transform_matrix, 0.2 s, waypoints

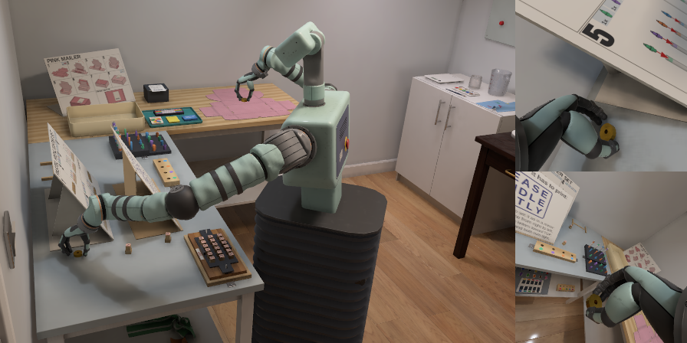R 396 -404 302, 0 0 -100, 100 -1 0, 18, tips 13 22 104, 20 53 106, 5 53 105. L 647 400 13, 0 0 -100, -98 -18 0, 37, tips 13 -15 104, 20 -64 105, 5 -64 105. Base. Camera -234 1513 970, 25 -86 -44, -95 -30 5
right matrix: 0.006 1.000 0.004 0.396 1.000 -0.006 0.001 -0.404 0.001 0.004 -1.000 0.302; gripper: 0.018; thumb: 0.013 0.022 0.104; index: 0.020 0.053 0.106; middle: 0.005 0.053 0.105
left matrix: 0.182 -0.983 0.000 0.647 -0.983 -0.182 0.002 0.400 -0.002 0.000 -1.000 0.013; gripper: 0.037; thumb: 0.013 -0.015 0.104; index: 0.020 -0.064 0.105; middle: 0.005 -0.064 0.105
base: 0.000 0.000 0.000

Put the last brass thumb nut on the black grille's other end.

right matrix: 0.006 1.000 0.004 0.396 1.000 -0.006 0.000 -0.404 0.000 0.004 -1.000 0.302; gripper: 0.004; thumb: 0.013 0.038 0.100; index: 0.018 0.043 0.102; middle: 0.006 0.046 0.103
left matrix: 0.174 -0.985 0.001 0.647 -0.985 -0.174 0.002 0.400 -0.002 -0.001 -1.000 0.013
